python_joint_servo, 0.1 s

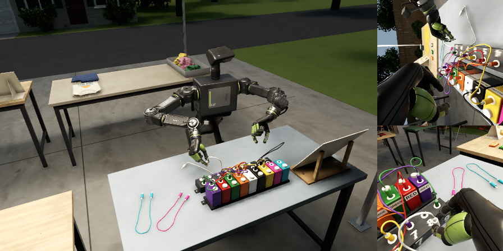R joints 76 62 -77 111 36 -67 123, 589 -282 108, 51 41 -76, 62 -79 0, 2, tips 15 34 124, 16 57 125, 7 45 64, -10 43 57, -22 41 52. L joints 95 12 -73 47 114 -59 -97, 679 -25 238, 66 -26 -70, 37 93 0, 13, tips 15 -27 124, 16 -66 126, 7 -44 74, -10 -40 66, -21 -39 59. Torso joints 358. Base. Camera 1605 -650 935, -84 23 -49, 29 96 -4
right.servo_j([1.321, 1.077, -1.351, 1.932, 0.629, -1.175, 2.153])
right.gripper.move(0.002)
right.move_thumb(0.015, 0.034, 0.124)
right.move_index(0.016, 0.057, 0.125)
right.move_middle(0.007, 0.045, 0.064)
right.move_ring(-0.010, 0.043, 0.057)
right.move_little(-0.022, 0.041, 0.052)
left.servo_j([1.657, 0.211, -1.281, 0.828, 1.982, -1.036, -1.693])
left.gripper.move(0.013)
left.move_thumb(0.015, -0.027, 0.124)
left.move_index(0.016, -0.066, 0.126)
left.move_middle(0.007, -0.044, 0.074)
left.move_ring(-0.010, -0.040, 0.066)
left.move_little(-0.021, -0.039, 0.059)
torso.move(0.358)
base.move(0.000, 0.000, 0.000)

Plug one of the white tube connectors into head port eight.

right.servo_j([1.294, 0.973, -1.336, 1.845, 0.525, -1.256, 2.290])
right.gripper.move(0.000)
right.move_thumb(0.015, 0.040, 0.122)
right.move_index(0.017, 0.051, 0.124)
right.move_ring(-0.010, 0.043, 0.056)
left.servo_j([1.657, 0.212, -1.281, 0.832, 1.981, -1.034, -1.691])
left.move_thumb(0.015, -0.028, 0.124)
left.move_index(0.015, -0.067, 0.125)
left.move_little(-0.021, -0.039, 0.060)
